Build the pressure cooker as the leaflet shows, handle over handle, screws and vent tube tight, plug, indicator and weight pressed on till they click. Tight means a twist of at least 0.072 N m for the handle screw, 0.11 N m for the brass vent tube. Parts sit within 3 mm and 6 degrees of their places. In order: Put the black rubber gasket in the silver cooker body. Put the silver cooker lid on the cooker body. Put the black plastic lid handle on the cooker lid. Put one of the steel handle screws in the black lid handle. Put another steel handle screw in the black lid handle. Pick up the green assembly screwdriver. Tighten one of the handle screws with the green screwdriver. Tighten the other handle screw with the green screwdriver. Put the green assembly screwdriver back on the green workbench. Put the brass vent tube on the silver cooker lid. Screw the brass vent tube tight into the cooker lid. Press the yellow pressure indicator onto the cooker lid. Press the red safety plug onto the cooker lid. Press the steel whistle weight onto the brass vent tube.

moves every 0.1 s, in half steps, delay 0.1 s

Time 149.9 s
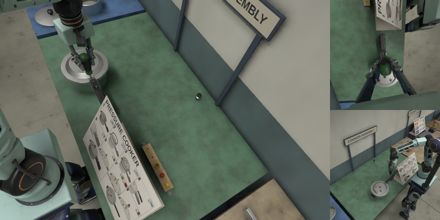C560 R445650384500600500426500433030e429550303

R502500502500390500500
R502500498502390500500
R504500499502388500500
R502498502500386500500
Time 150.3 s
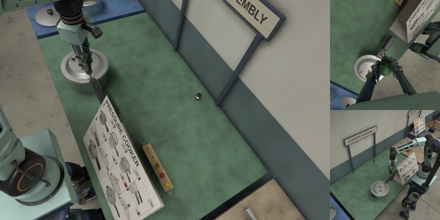C560 R445649384500600500494500400030e430550303

R502500502500386500500
R500500502500388500500
R502500502500388500500
R499500504500388500500
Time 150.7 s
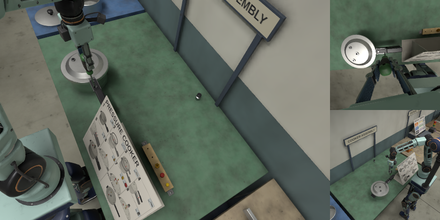C560 R445649384500600500572500431030e431550303

R501500504500386502500
R500498502500388500500
R500500500502388500500
R498500500502388500500
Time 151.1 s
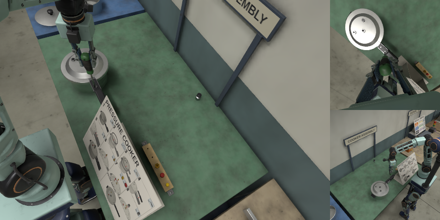C560 R446649385500600500600500509030e432551304

R498500502500386500500
R498500502500386500500
R498500500500386500500
R499498496502386500500
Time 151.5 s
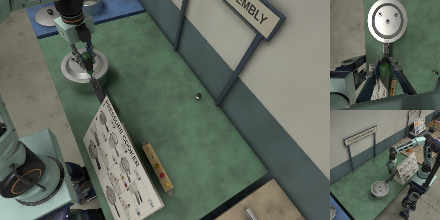C560 R445649385500600500559500581030e433551303

R498498498502386500500
R498500502500386500500
R498500500500386500500
R498500498500394500500
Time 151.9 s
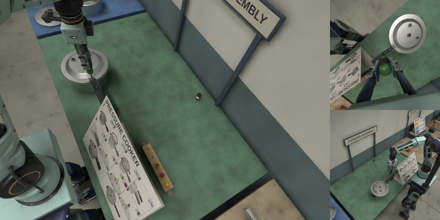C560 R445649385500600500477500597030e434551303

R501504496502434500500
R500512500500476500500
hold
R500502500500500500500
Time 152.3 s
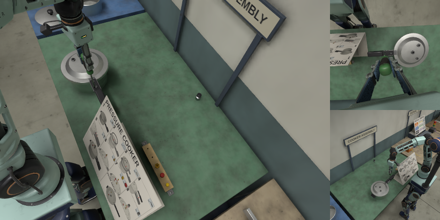C560 R445650384500600500432500574030e435551303

hold
hold
hold
hold
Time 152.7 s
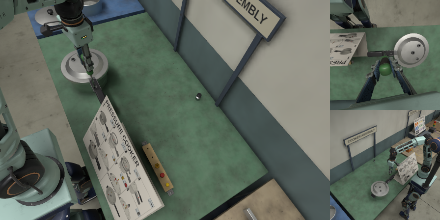C560 R445651384500600500432500574030e435551303

R500502500500506500500
R500502500500540500500
R500502502498576500500
R500500502498590500500
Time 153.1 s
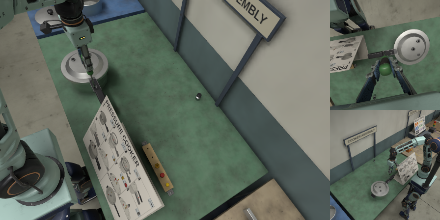C560 R445651384500600500449500586030e435551303

R502502500500594500500
R502502500500596500500
R502500502498596500500
R502502502498594500500
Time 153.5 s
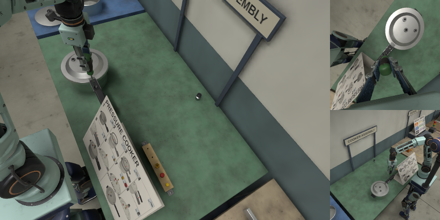C560 R445651385500600501509499600030e434551303

R502502500500594500500
R502500498500594500500
R500502498500596500500
R502502502498592500500
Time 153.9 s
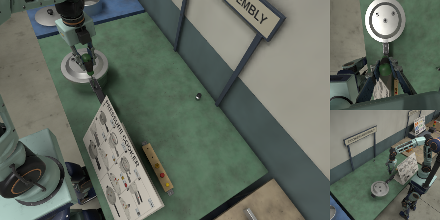C560 R445651385500600500578500562030e433551304

R500502500498592500500
R500500498500594500500
R501500496500596500500
R501502496500594500500
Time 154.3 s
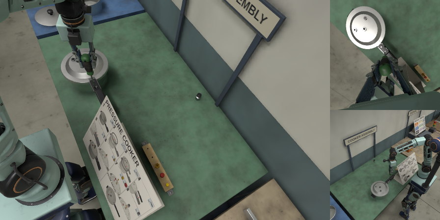C560 R445650385500600500600500497030e432551304

R500502500498596500500
R500502500498594500500
R500500498500594500500
R500500498500594500500
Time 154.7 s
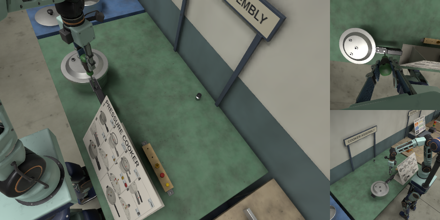C560 R445650384500600500573500431030e431551304

R498502498500594500500
R498500498500594500500
R498500498500596500500
R498502502498594500500
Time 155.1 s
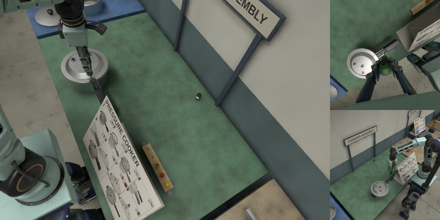C560 R445650384500600500510500400030e430550303

R498502502498594500500
R496500499500596500500
R496500497502592500500
R498502500500570500500
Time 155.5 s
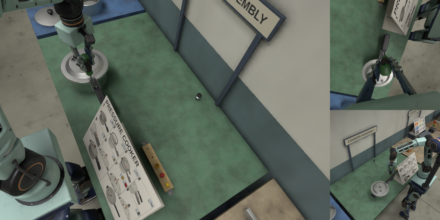C560 R445650384500600500442500418030e429550304

R500502500500532500500
hold
R500500500500500500500
hold
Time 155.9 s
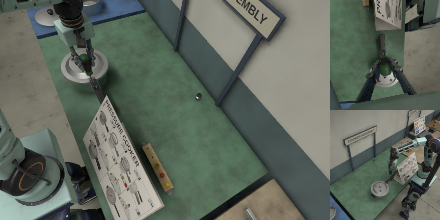C560 R445650383500600500425500434030e429550303

hold
R500498500
R500492500
R500490500500470500500
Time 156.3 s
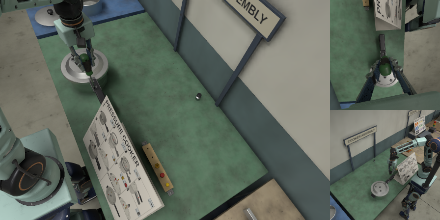C560 R445650384500600500425500433030e429550303

R500494500500424500500
R502498500500396500500
R502500500500390500500
R502500502500388500500
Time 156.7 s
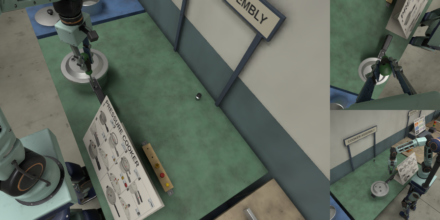C560 R445649384500600500475500403030e429550303

R505500503500388502500
R504498503500384502500
R500500500502386500500
R500500500502386500500
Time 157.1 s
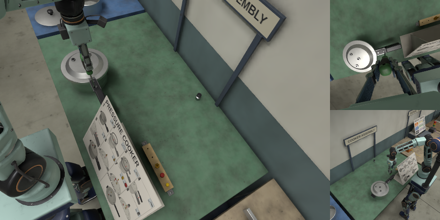C560 R445649384500600500556500417030e430551304

R500498502500386500500
R502498502500388500500
R499500504500386500500
R497500503500388500500
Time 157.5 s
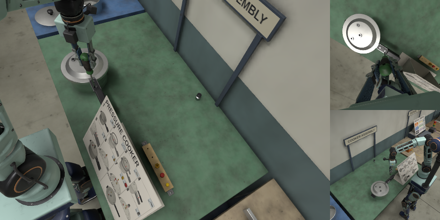C560 R445649385500600500599500490030e431551303

R498500500502388500500
R498500498502386500500
R498500500500388500500
R500500502500386500500
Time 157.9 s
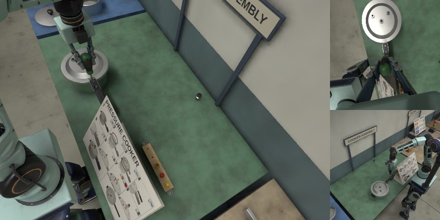C560 R445649385500600500573499568030e432551303

R498500502500388500500
R496498499500386500500
R498498500500384500500
R499500496502388500500
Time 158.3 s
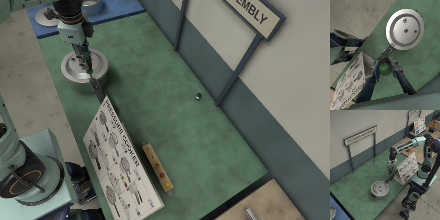C560 R444649385501600500496500600030e434551303

R503500497502386502500
R498504500500416500500
R500510502500464500500
R500510500
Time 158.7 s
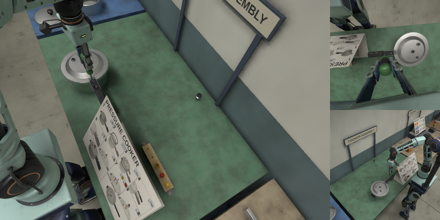C560 R444650385500600500433500574030e435551303

hold
R500502498500500500500
hold
hold
R500500500
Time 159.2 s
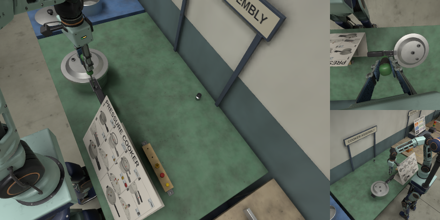C560 R445651384500600500432500574030e435551303

hold
R500502500500524500500
R500502500500564500500
R500502502498588500500
R500500502498594500500
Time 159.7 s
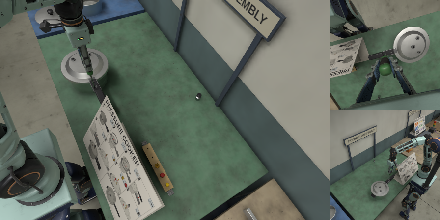C560 R445651384500600501458499591030e434551303

R501500504498596500500
R502502500500598500500
R502502500500594500500
R502500498500596500500
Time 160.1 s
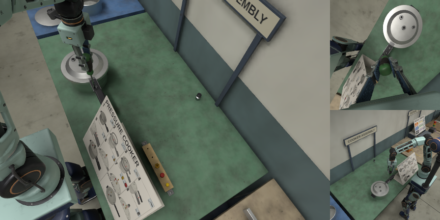C560 R445651385500600500528500596030e434551303

R502500502498594500500
R502502502498592500500
R502502498500594500500
R500500498500596500500
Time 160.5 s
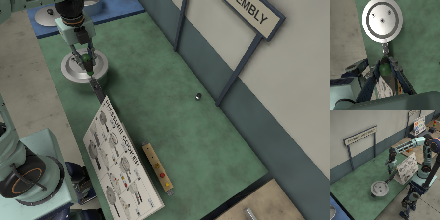C560 R445651385500600500584500554030e433551304

R501500496500596500500
R500502500498594500500
R500502500498594500500
R501502496500592500500
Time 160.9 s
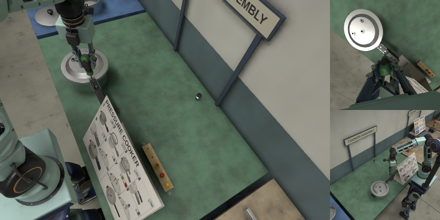C560 R445651385500600500599500485030e432551304

R501502496500594500500
R499500496500594500500
R498500500498594500500
R498502500498594500500
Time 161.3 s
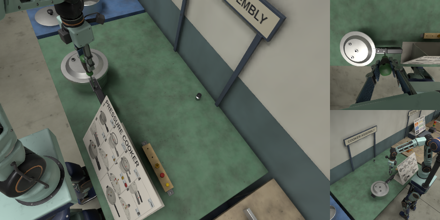C560 R445650384500600500565500424030e430550303

R498502498500594500500
R498500500500594500500
R498500500500594500500
R498502500500594500500
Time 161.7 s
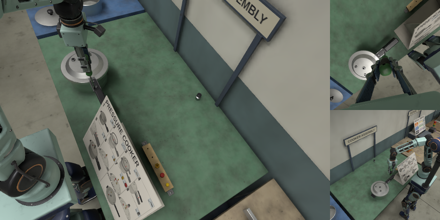C560 R445650384500600500499500400030e430550303

R498502500500596500500
R498502500500594500500
R498500500500582500500
R498500500500548500500
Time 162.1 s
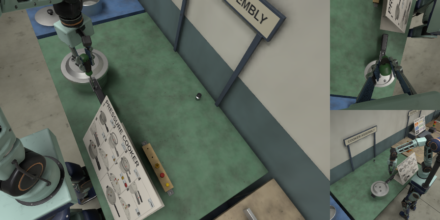C560 R444650384500600500435500424030e429550303

hold
hold
R500494500
R500490500500492500500
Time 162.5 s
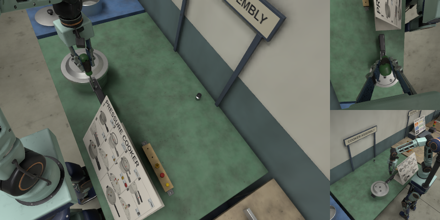C560 R444650383500600500425500434030e429550303

R500490500500452500500
R502496500500410500500
R504500501500390500500
R503500503500388502500
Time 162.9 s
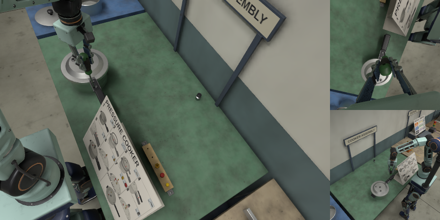C560 R445649383500600500463500407030e429550303

R503500503500388502500
R502500498502386500500
R502500500502386500500
R500498502500386500500
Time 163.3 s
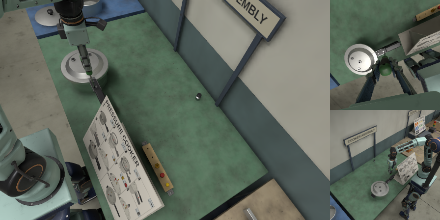C560 R445649384500600500545500411030e430550303

R502500502500386500500
R499500504500384500500
R500498502500388500500
R499498504500388500500
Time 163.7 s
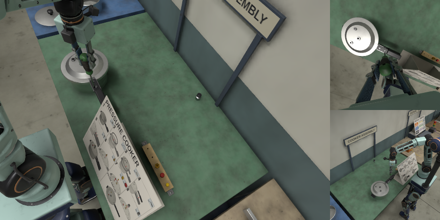C560 R445649384500600500597500476030e431550303

R498500500502386500500
R498500500502386500500
R498500502500386500500
R500500502500388500500
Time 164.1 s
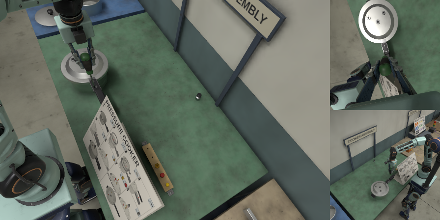C560 R445649385500600501581499558030e432550303

R498500500500386500500
R498500500500386500500
R498500500500388500500
R498500498502388500500
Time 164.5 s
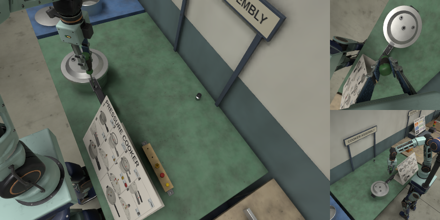C560 R444649385500600500509500600030e433551303

R499498496502386500500
R498498498500394500500
R500506500500434500500
R500512500
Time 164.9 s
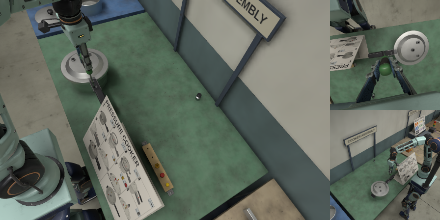C560 R444649384500600500435500576030e434551302

R500508500500496500500
hold
R500500500
hold
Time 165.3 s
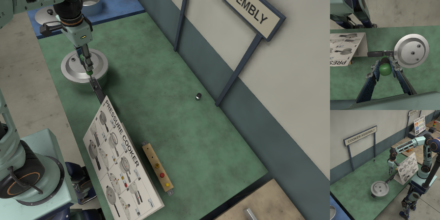C560 R444651384500600500432500573030e435551303

hold
hold
R500502500500508500500
R500502500500540500500
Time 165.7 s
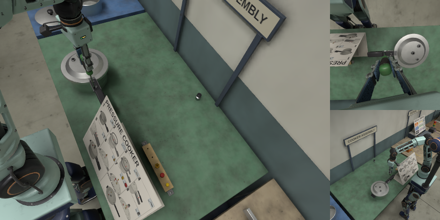C560 R444651384500600500432500573030e435551302

R500502500500574500500
R501502504498592500500
R501500504498594500500
R502502500500594500500
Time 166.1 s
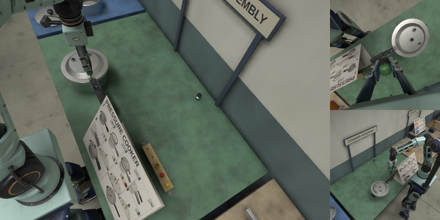C560 R444651385500600500482500598030e434551303

R502502500500594500500
R502502498500596500500
R502502502498592500500
R500500498500586500500
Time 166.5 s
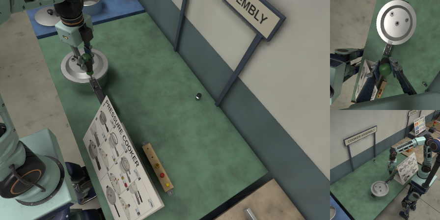C560 R445651385500600500551500586030e433551303

R500502498500562500500
R500502498500542500500
R500502502498532500500
R500500502498530500500
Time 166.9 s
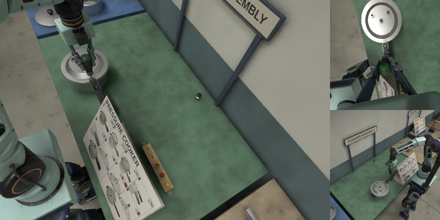C560 R445651384500600501583499556030e432551303

R500500500500530500500
R502502500500530500500
R502502498500546500500
R502500498500570500500
